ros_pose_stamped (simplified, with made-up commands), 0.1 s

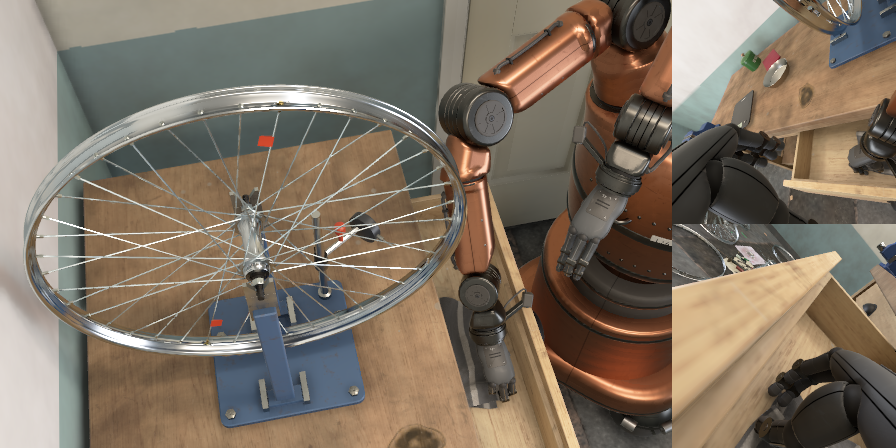R 536 -68 734, -6 7 -100, 71 71 1, 19, tips 13 23 104, 20 55 105, 6 55 105, -8 34 56. L 427 -42 1091, 0 0 -100, -100 0 0, 81, tips 13 10 103, 18 -89 104, 3 -89 105, -11 -90 102. Camera 1194 105 2245, -43 -35 -83, -57 82 -5
right_pose: {position: {x: 0.5362, y: -0.0683, z: 0.7338}, orientation: {x: -0.382, y: -0.923, z: -0.022, w: 0.040}}
right_gripper: {position: 0.0191}
right_thumb: {thumb_x: 0.0128, thumb_y: 0.0234, thumb_z: 0.1042}
right_index: {index_x: 0.0199, index_y: 0.0549, index_z: 0.1052}
right_middle: {middle_x: 0.0055, middle_y: 0.0552, middle_z: 0.1048}
right_ring: {ring_x: -0.0084, ring_y: 0.0336, ring_z: 0.0555}
left_pose: {position: {x: 0.4272, y: -0.0420, z: 1.0909}, orientation: {x: 0.707, y: -0.707, z: 0.000, w: 0.000}}
left_gripper: {position: 0.0806}
left_thumb: {thumb_x: 0.0126, thumb_y: 0.0103, thumb_z: 0.1033}
left_index: {index_x: 0.0177, index_y: -0.0890, index_z: 0.1043}
left_middle: {middle_x: 0.0034, middle_y: -0.0895, middle_z: 0.1053}
left_ring: {ring_x: -0.0106, ring_y: -0.0901, ring_z: 0.1021}

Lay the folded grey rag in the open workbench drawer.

right_pose: {position: {x: 0.5342, y: -0.0713, z: 0.7315}, orientation: {x: -0.382, y: -0.923, z: -0.021, w: 0.041}}
right_gripper: {position: 0.0125}
right_thumb: {thumb_x: 0.0128, thumb_y: 0.0264, thumb_z: 0.1042}
right_index: {index_x: 0.0199, index_y: 0.0507, index_z: 0.1052}
right_middle: {middle_x: 0.0055, middle_y: 0.0512, middle_z: 0.1048}
right_ring: {ring_x: -0.0083, ring_y: 0.0336, ring_z: 0.0562}
left_pose: {position: {x: 0.4274, y: -0.0423, z: 1.0910}, orientation: {x: 0.707, y: -0.707, z: 0.000, w: 0.000}}
